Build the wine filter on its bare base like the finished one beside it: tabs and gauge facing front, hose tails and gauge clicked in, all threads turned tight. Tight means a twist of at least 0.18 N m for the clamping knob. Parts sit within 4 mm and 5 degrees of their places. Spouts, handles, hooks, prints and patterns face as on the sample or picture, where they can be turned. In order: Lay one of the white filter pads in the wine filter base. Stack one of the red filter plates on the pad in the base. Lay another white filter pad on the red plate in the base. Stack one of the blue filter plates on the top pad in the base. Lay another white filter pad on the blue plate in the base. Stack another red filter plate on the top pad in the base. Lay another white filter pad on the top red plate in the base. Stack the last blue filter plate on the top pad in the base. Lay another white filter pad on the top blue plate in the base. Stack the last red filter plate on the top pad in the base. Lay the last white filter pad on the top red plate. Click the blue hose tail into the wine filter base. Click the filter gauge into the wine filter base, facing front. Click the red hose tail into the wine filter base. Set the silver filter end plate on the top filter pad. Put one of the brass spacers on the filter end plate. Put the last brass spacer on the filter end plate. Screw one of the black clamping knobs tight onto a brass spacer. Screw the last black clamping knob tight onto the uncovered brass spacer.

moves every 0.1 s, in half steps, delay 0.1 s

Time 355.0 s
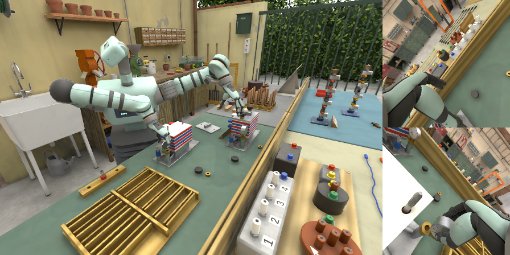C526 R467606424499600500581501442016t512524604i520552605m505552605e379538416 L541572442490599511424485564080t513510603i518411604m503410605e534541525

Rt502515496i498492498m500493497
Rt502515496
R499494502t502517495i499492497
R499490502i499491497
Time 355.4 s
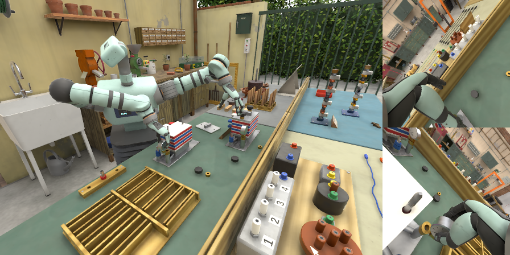C526 R466606424499600500581501442017t512523604i519552606m505552605e379538416 L541572442490599511424486564080t513510603i518411604m503410605e534541525

R496486502
R496486502t502520493i499490496m500491496
R499488502t502521493i499489496m500490496
R499488502t502522493
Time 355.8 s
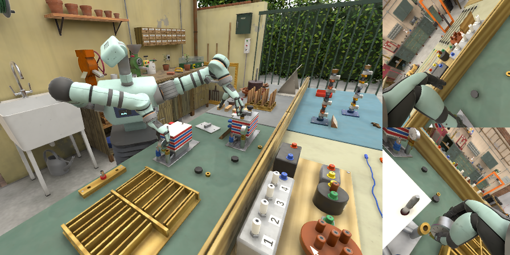C526 R466604424499600500581501442016t512523604i520552606m505552605e379537416 L541572442490599511424485564080t513510603i518411604m503410605e534541525

Rt502523492i498489496m499489495
hold
Rt502522492m499490495
Rt503521493i498490497m500490496
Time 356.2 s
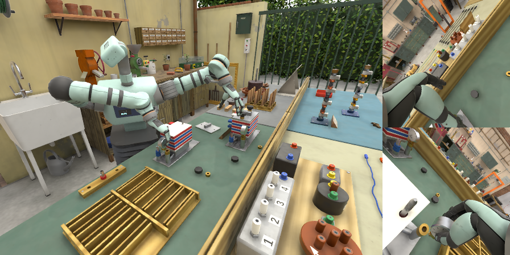C526 R467603424499600500581501442016t511523604i520552605m505552605e379536416 L541572442490599511424485564080t513510603i518411604m503410605e534541525

R497496503
R504494514500498500500
R511494525500496500500t502519494m499491496
R509498518t502518494i499491497
